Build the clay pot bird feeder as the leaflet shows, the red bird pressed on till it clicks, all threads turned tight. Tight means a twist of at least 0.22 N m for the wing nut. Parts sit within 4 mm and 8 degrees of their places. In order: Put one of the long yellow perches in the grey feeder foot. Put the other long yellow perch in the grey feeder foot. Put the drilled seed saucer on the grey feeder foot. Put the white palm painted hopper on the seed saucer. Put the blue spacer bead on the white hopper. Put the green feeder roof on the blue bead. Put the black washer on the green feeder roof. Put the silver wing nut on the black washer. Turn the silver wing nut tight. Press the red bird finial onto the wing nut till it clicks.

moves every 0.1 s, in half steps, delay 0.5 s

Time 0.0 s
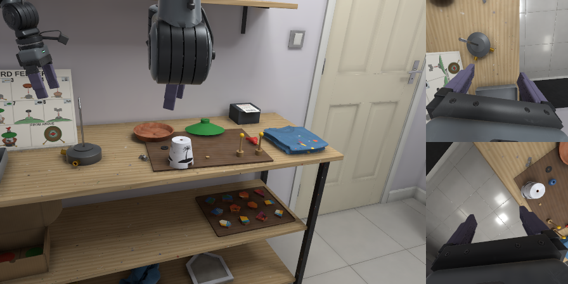C524 R473569474485599504513498599094e484521388 L378574495521598504511502401094e325491432

hold
B500498497
B501494489
B502488477
B502482465
B502476455
B502472446
B503468438
B503464432
B503462427
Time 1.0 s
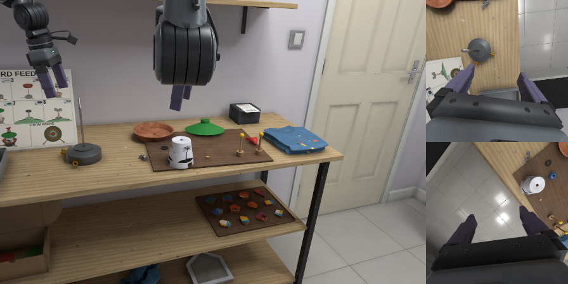C524 R480569473485599505517498598094e487521387 L386574499521598503507502400094e329491437

B502460424
B502460423
B503460424
B503461425
B502463429
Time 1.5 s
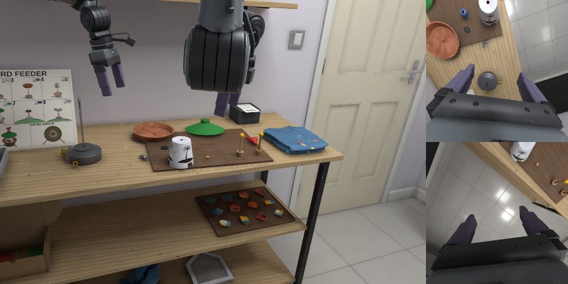C524 R514569465486599508539498592094e500521380 L428574511521598498484502401094e356491462

B502466435
B503470443
B503475451
B502480461
B501485471
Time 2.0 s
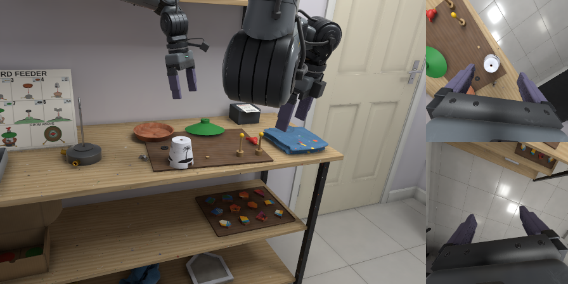C524 R553569444489599512564498577094e515521367 L484574513520598492456502410094e401490487

B501491483
B500497493
hold
hold
hold
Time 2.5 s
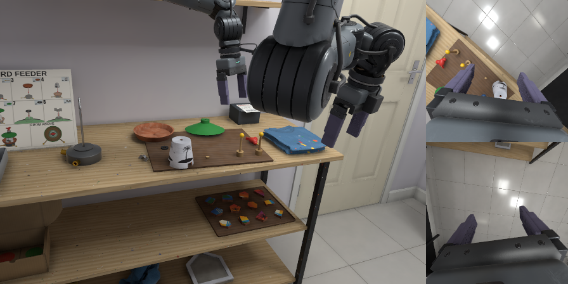C524 R576569423492599514578498562094e523521354 L522574504518598488439501421094e440490496

hold
R500504500 L500504500
R500512500e500512500 L500512500e500512500
R500524500e502526499 L500524500e500526500
R499536498e502538499 L499536498e500536500
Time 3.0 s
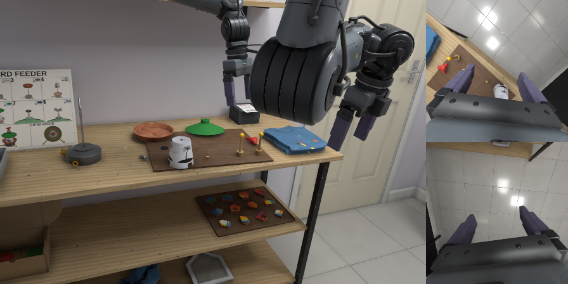C524 R576569422492599514579498562094e524521353 L524574504517598488438502421094e442491496

R500544500e495540504 L500546500e500542500
R500550500e491542509 L500552500e501544497
R498546501e493542505 L500546500e502542499
R500544500e498542501 L500542500e500542500
R500542500e500542500 L500542500e500542500
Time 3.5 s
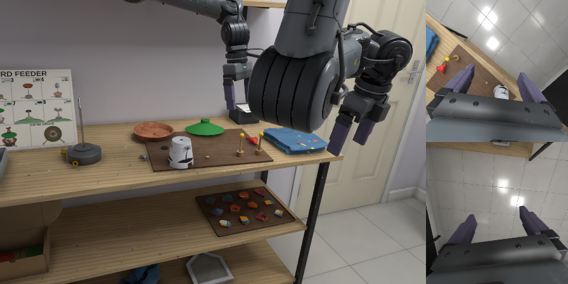C524 R577574422492599514579498562094e523525353 L524579504517598488438502421094e442495496

R500542500e500540500 L500542500e500542500
R500538500e503540497 L500538500e500540500
R500538500e504540498 L500538500e500540500
R500538500e500540500 L500538500e500540500
R500540500e500540500 L500540500e500540500
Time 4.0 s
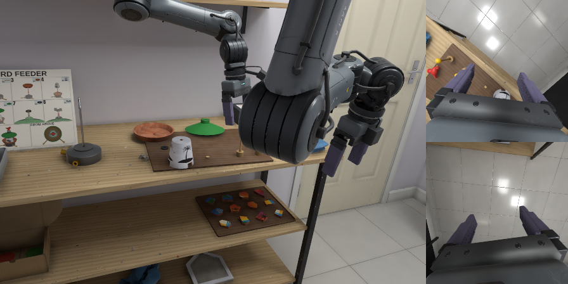C524 R576587422492599514579498562094e522537354 L524592504517598488438502421094e442507496

R500540500e500540500 L500540500e500540500
R500538500e502540499 L500538500e500538500
R500538500e500540500 L500538500e500538500
R500538500e500540500 L500538500e500540500
R500536500e503540497 L500536500e500540500
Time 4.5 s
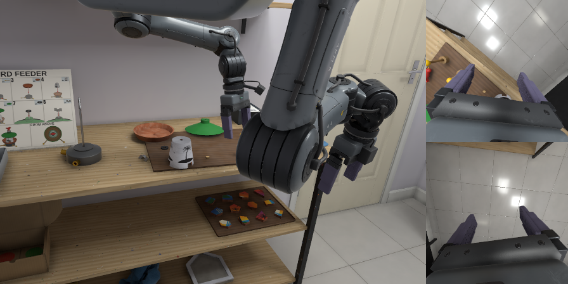C524 R576597422492599514579498562094e522546354 L524602504517598488438502421094e442516496

R500528500e511540491 L500528500e499536503
R500518500e511528491 L500518500e499524503
hold
hold
L500496511503488497460
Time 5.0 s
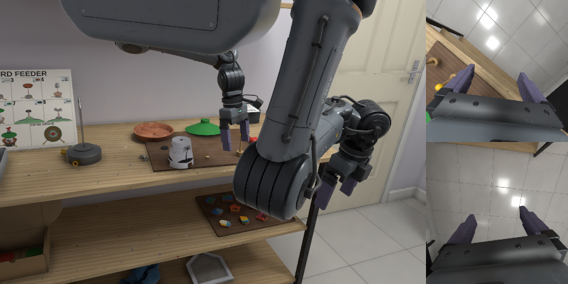C524 R576608422492599514579498561094e522557354 L524613504517598488438502421094e442527496

L501494522507476490460
L498494534511462484460
L500496544510450478500
L500494555509442472460
L501494561510438467460
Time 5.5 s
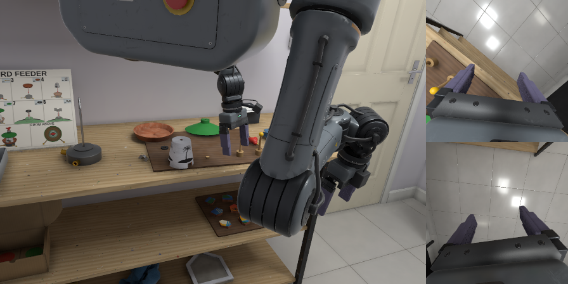C524 R576611422492599514579498562094e524562352 L524616504518598489439502421094e442532496

L500496564507438462474
L500496564506440458500
L501498561502442455500
L504500557499446452500
L503504547499452452500e472540451
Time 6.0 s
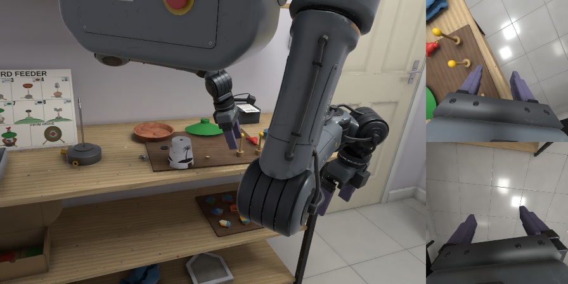C524 R576611422492599514579498562094e524562353 L524614516537593509480517403054e428537495

L505504535498458455500
L506506519497470464500
L507504510500480476500
L502502505501490488500
L501502502
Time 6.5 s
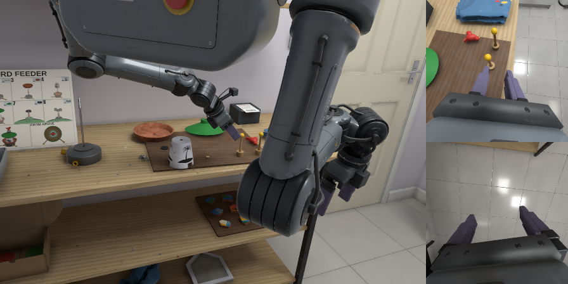C524 R576611422492599514579498562094e524563352 L524613533560570539544511411035e411547483

R500500500
hold
L503502501
L508516508
L514532516499500498500
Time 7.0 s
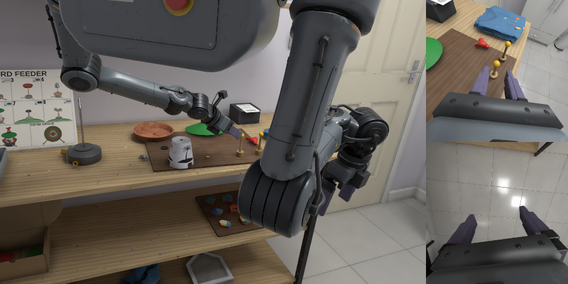C524 R576611422492599514579498562094e524563352 L525614536565559549560500420035e411551477

L521544523
L525546526
L526534524
L521522517
L510512509
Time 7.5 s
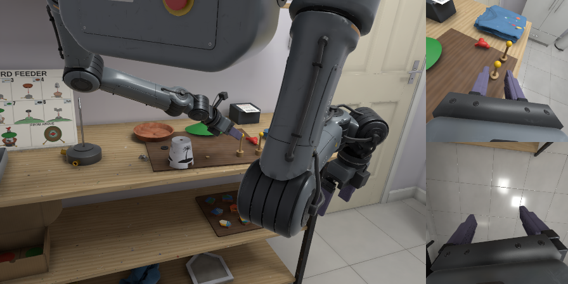C524 R576611422492599514579498562094e524563352 L526617537565559548560500420035e412552477

hold
hold
L498500501500500500465
L500500500
hold
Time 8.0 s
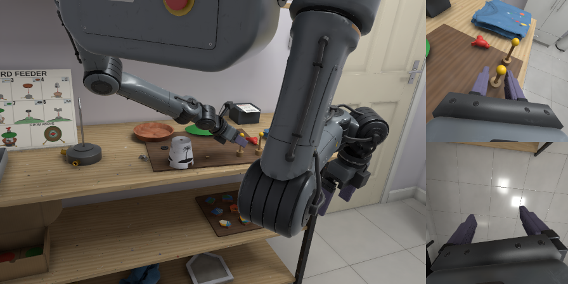C524 R577611422492599514579498562094e524563352 L532626543565558548560500420035e425553478

hold
hold
hold
hold
hold
hold
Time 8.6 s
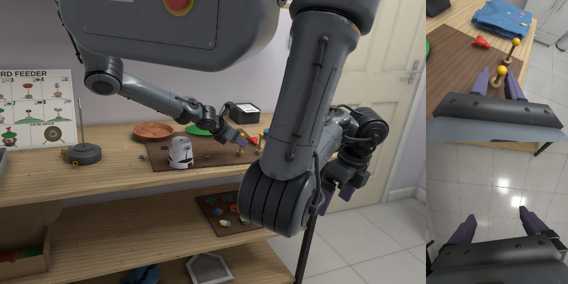C524 R576611422492599514579498562094e524563352 L532626543565558548560500420032e426553478

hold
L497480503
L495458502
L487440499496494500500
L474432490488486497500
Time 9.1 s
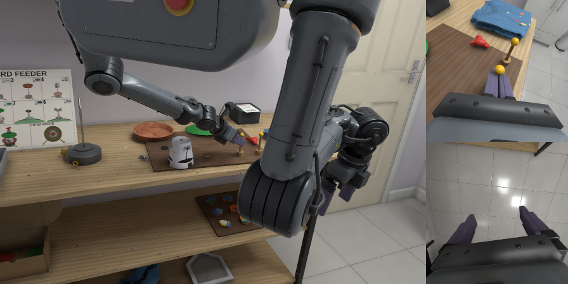C524 R577611422492599514579498562094e524563352 L533626543565558548560499420006e426553478

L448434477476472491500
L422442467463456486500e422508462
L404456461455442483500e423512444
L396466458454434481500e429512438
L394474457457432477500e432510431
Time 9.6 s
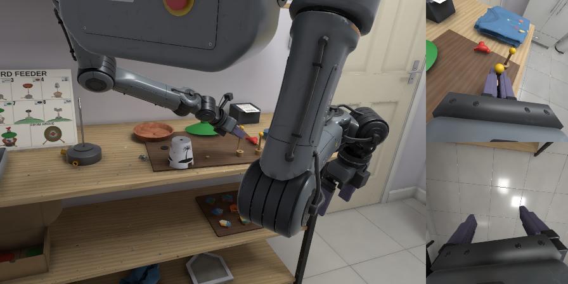C524 R576611422492599514579498562094e524563352 L530616543564559549562497422009e420552479

L391482456462432478500e437510427
L391486456464432479500e442506423
L390490455469434479500e447502419
L390494455473434479500
L388498454476434480500
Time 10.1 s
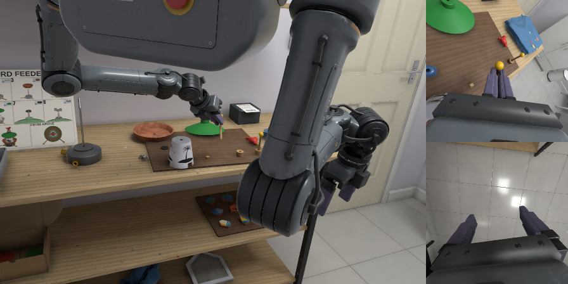C524 R577611422492599514579498562094e524562353 L504602532547570553588461474007e397553465

L388500455479434481500
L388502455480434480500
L388506454485434480500e461474406
L386510454487432480500e464468409
L386512454489430481500e467462416
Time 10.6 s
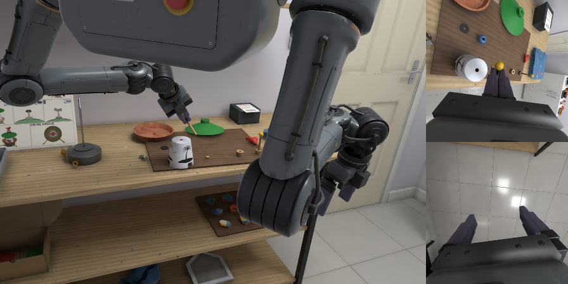C524 R576611422492599514579498562094e524563353 L477599521530578556577446534007e384554447

L387512456491428480500e476462417
L388518454495424478500e486464419
L388522455499422478500e499470419
L391526456502420479500e514482422
L396532458506416480500e530494425
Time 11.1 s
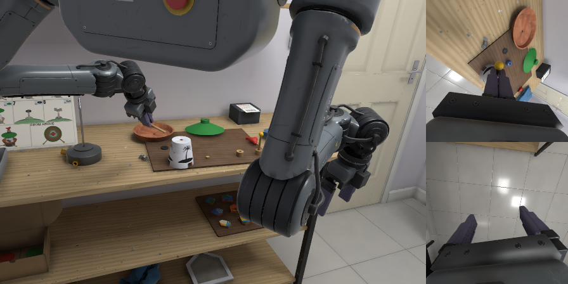C524 R576611422492599514579498562094e524562353 L443600507508583555523444580007e371545418

L407536462510416478500
L417540467513418481500
L436542474514422483500
L454538481515432485500
L471530489515450489500
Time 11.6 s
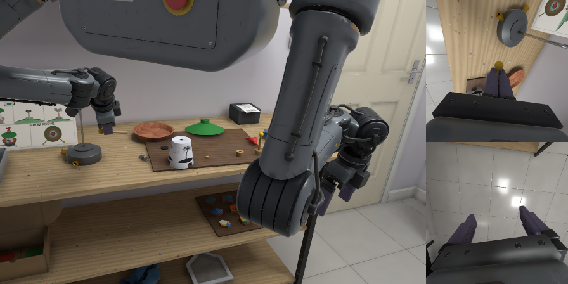C524 R576611422492599514579498562094e524563353 L417604497488584553459447575007e371539399

L483522492510466493500
L494512496505482498500
hold
L500500500
hold
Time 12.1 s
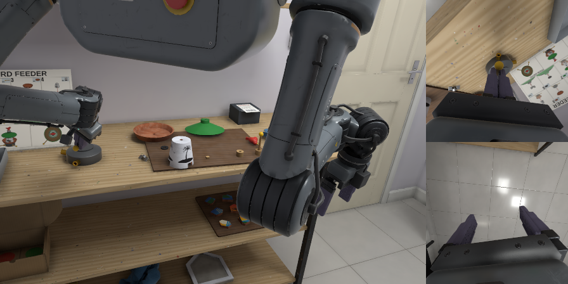C524 R577611422492599514579498562094e524562353 L399614489467582548415453522007e386544386

L498502501
L494514501
L486530498498500501500
L481544496498498501500
L477550497
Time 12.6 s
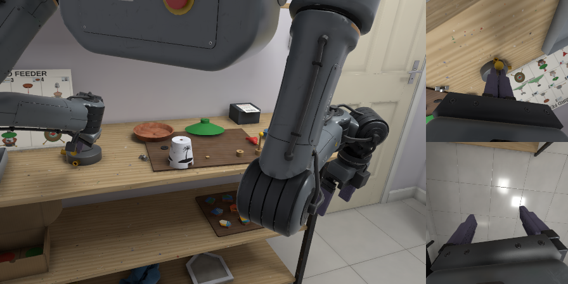C524 R576611422492599514579498562094e524562353 L397616488463580547412454510007e391547385

L477552497
L476550495497498499500
L483540501
L491526509
L494510507
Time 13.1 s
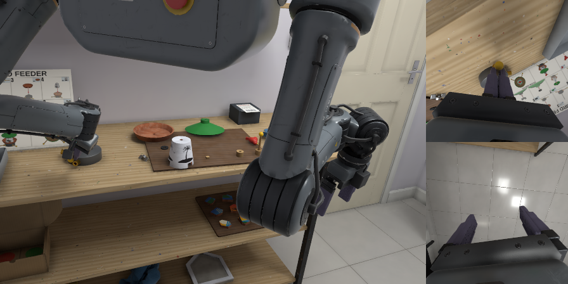C524 R576611422492599514579498562094e524562353 L394624488462580546412453509007e391548386

L497502503
L500500500
hold
hold
L502500504
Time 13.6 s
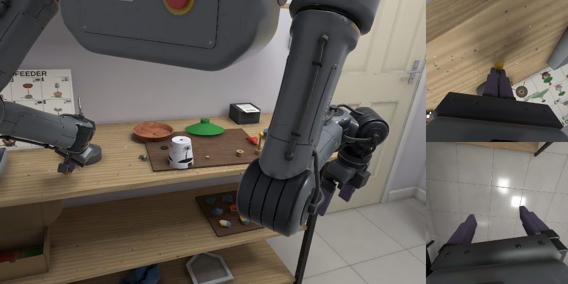C524 R576611422492599514579498562094e524562353 L389634489462581544412454509007e392549388

L501500506
L500502509
L500502511
L500502511
L500502511
L499502513
L501500502
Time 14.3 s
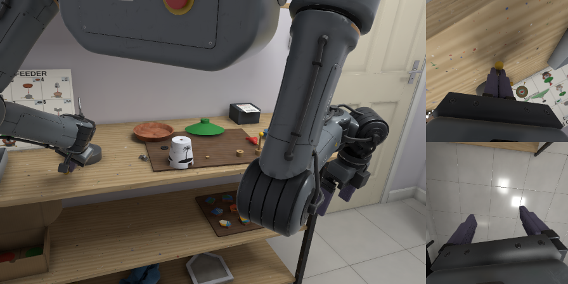C524 R576611422492599514579498562094e524562353 L389634490462581544412454509007e392550388

hold
L500498500
hold
hold
hold
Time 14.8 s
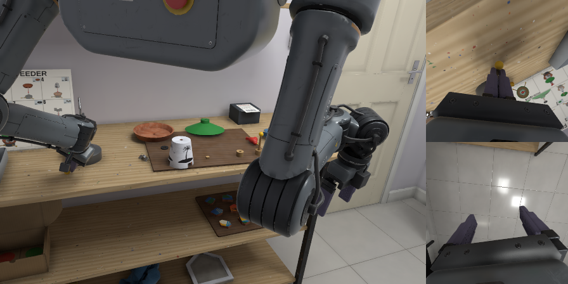C524 R576611421492599513579498562094e524562353 L389635491462582543412454509007e393551390

L500502509
L501504517
L502502523
L501502522
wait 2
L500500500
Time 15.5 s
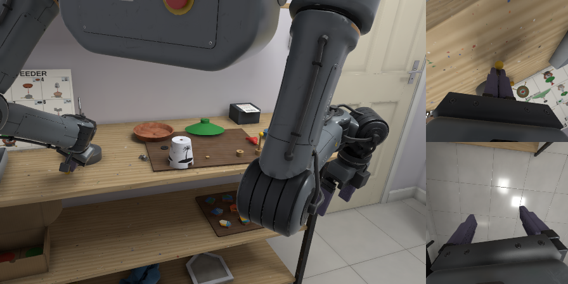C524 R576611422492599514579498562094e524562353 L389635491462581544412454509007e393551390

hold
L498500501501500502513
hold
hold
hold
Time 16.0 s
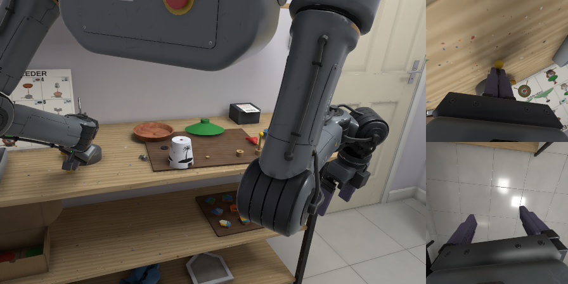C524 R576611422492599514579498562094e524562353 L389636495462581544412454509007e393553393

hold
L502500499
hold
hold
hold
L505492496504504494500
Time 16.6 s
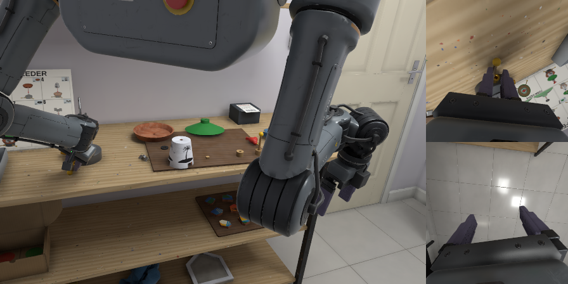C524 R576611422492599514579498562094e524562353 L389636495461581545412453509020e393553393

L508486494508510488500
L503490492514516483500
L498496496518522477500
L498500496519526474500
L496498495520526471500
L498498495520524471500
L499498492519524474500
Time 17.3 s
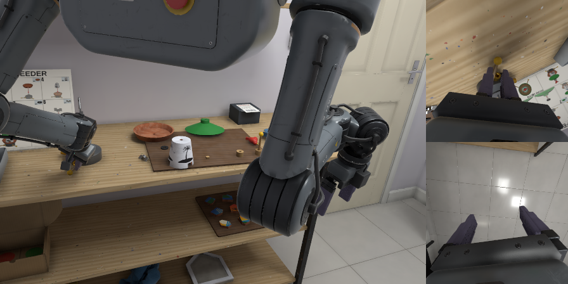C524 R577611422492599514579498562094e524562353 L390634495466581548411457511020e392550390

L499498494513518481500
L498498496510512487500
L500500500506506493500
L500500500501502497500
hold
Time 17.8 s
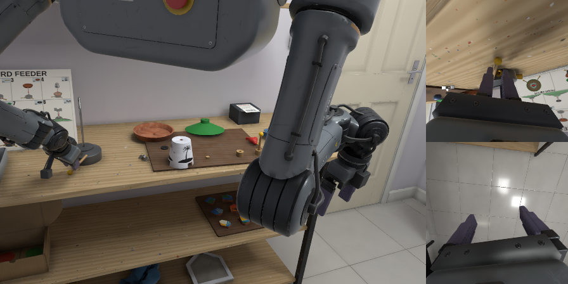C524 R576611422492599514579498562094e524562353 L390633493498575566406475525020e383540383

hold
L503512512500502500500
L505522522
L504520524
L503516516
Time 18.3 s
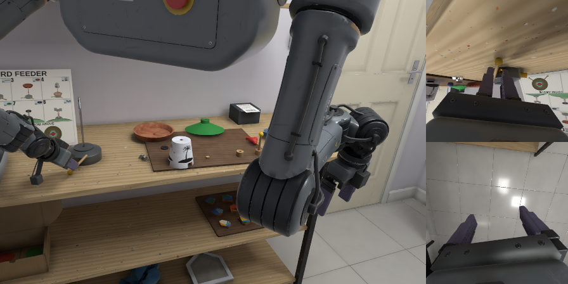C524 R576611422492599514579498562094e524562353 L390633492513569571407483533020e379537384

L501508508
hold
L500500500
L500500500500500500480
hold
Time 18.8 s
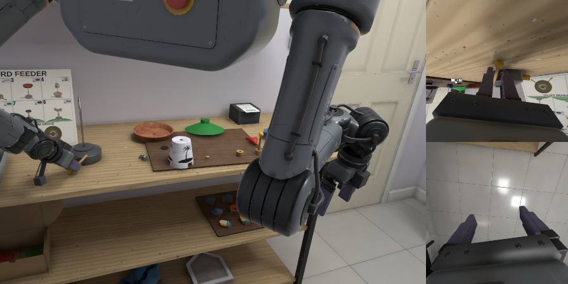C524 R576611422492599514579498562094e524562353 L391636496514569571407483534020e379540388

hold
hold
hold
hold
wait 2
L497488493496498500500
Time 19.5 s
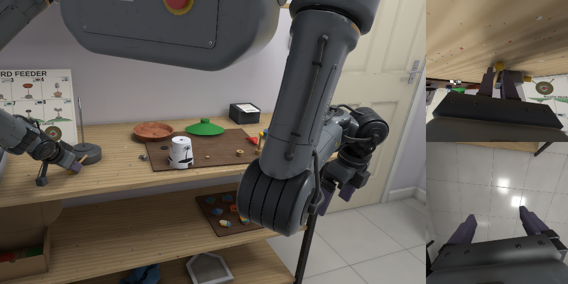C524 R576611422492599514579498562094e524562353 L391638497513569571407483534016e380541389

L494478485490494502500
L494478481482488504500
L497484477476482504500
L498488475471478504500
L497486473471476504500
L497486473469478505500
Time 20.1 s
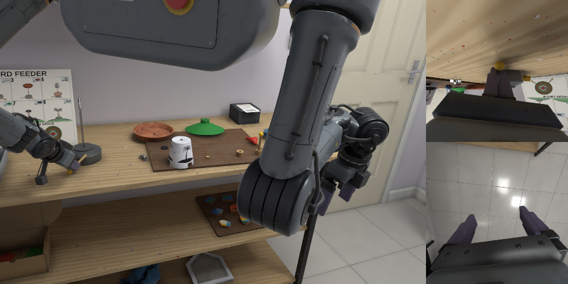C524 R577611422492599514579498562094e524562353 L390636496512571570407484533007e379540388

L497488473469478505500
L497494477471478504500
L498502481473480503500
L498506486479486503500
L499504492486490502500
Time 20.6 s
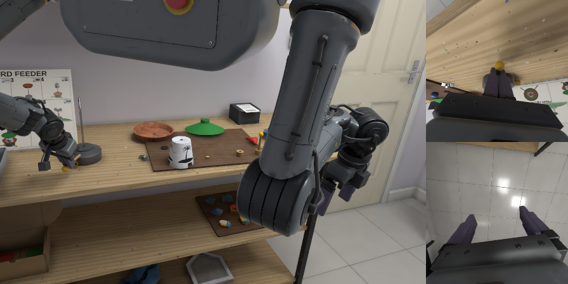C524 R576611422492599514579498562094e524562353 L389631489498586552403487518007e379537385

L500502496492494501500
hold
hold
L499510503500502500500
L500518504
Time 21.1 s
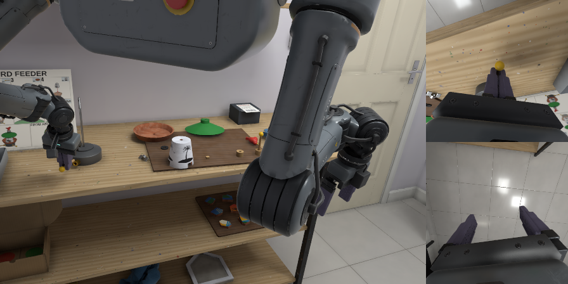C524 R576611422492599514579498562094e524562353 L388631484488595529401486505007e380541388

L500516509498502501500
L500510511
L500506509
hold
hold
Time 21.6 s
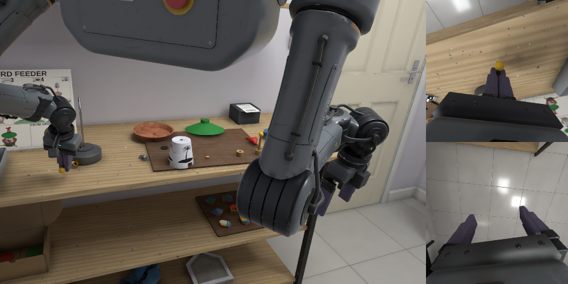C524 R576611422492599514579498562094e524562353 L388633484487596526401485504007e380543391

hold
L501500502
L500500504
L501500508501502497500
L500500511
L500502511500500500500
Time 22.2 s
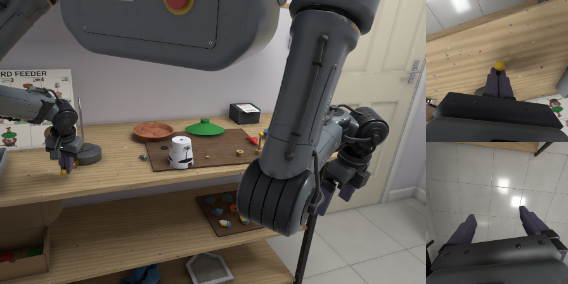C524 R576611422492599514579498562094e524562353 L388634486487596526401485505007e381544393

L500500500500500500500
hold
hold
hold
hold
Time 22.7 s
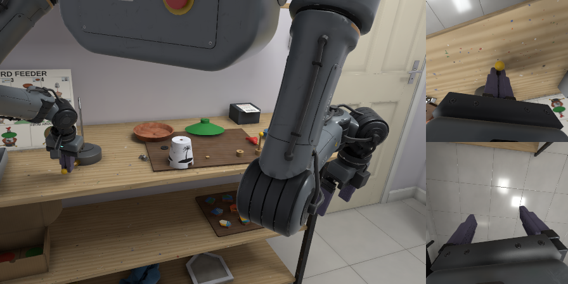C524 R576611422492599514579498562094e524562353 L389635487488596526401486505007e381545394

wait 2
L501500502
L499500503
L500500504
L501500506
L501500506
hold
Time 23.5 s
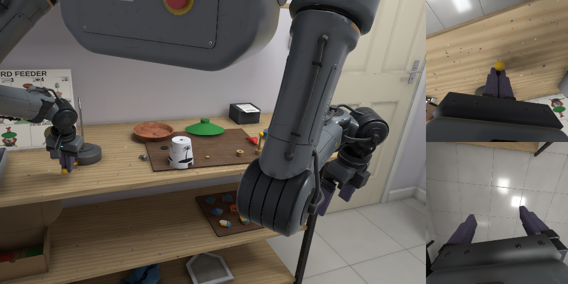C524 R576611422492599514579498562094e524562353 L389635487488596526401486505007e381545394

L502500504
L500500504
L501500506
hold
L500500504
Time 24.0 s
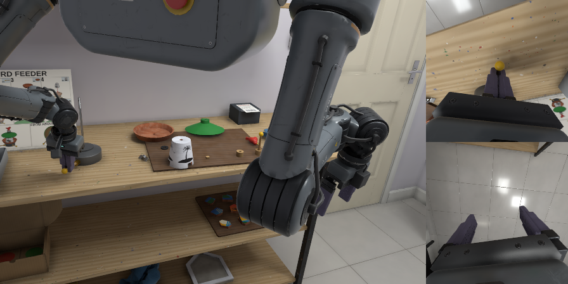C524 R576611422492599514579498562094e524562353 L389635488488596526401486505007e381546395

L501500506
hold
L502500504
hold
L502500504
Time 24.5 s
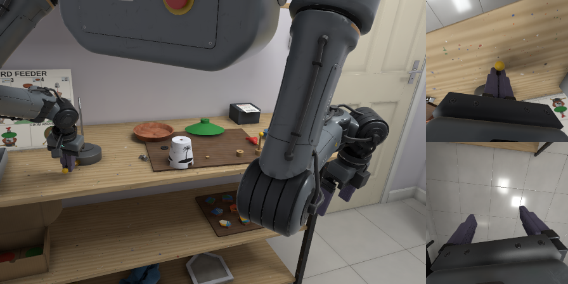C524 R576611422492599514579498562094e524562353 L389635489488596526401486505007e381546395

hold
L500500504
hold
L500500504
L500500504
L501500506
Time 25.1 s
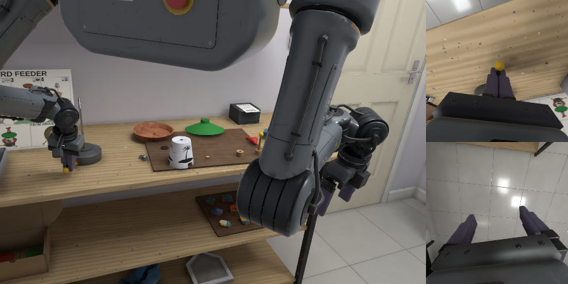C524 R576611422492599514579498562094e524562353 L389635490488596526401486505007e381547396

hold
L500500504
L500500504
L500500504
L501500506
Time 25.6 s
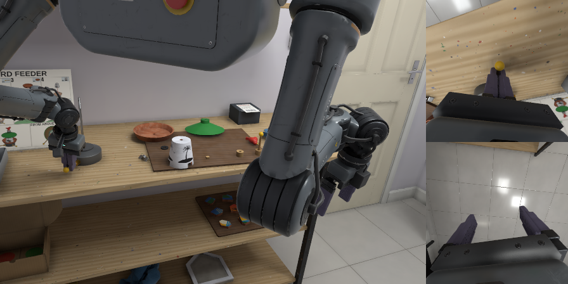C524 R576611422492599514579498562094e524562353 L389635491488596526401486505007e381547397

hold
hold
L500500504
hold
hold
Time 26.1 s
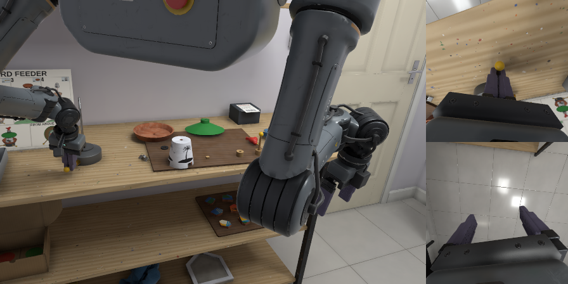C524 R576611422492599514579498562094e524562353 L389635492488596526401486505007e381548398

hold
L499500507
L499498507
L501498506
L502498505
L503500507
hold
L502502505
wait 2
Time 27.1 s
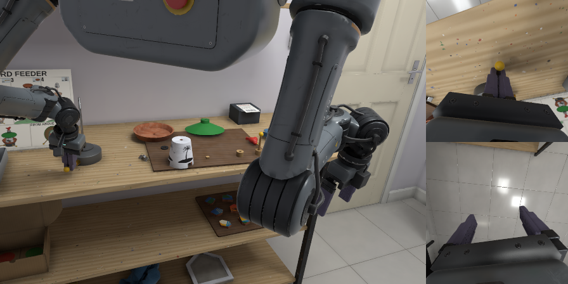C524 R576611421492599514579498562094e524562353 L389635492488596525401486506007e381548398

L501504506
L498504505
L498502505500500500500
L498498505
L496498506
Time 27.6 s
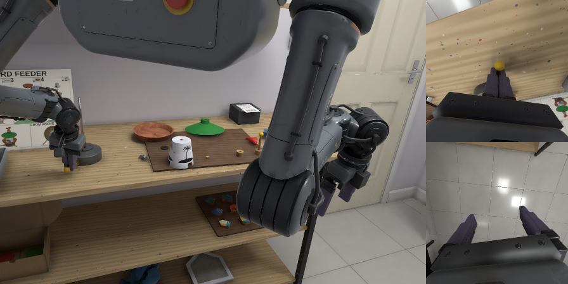C524 R576611421492599514579498562094e524562353 L389636492488596526401486505007e381548398

hold
L494496507
L496494506
L499494507
L499496507
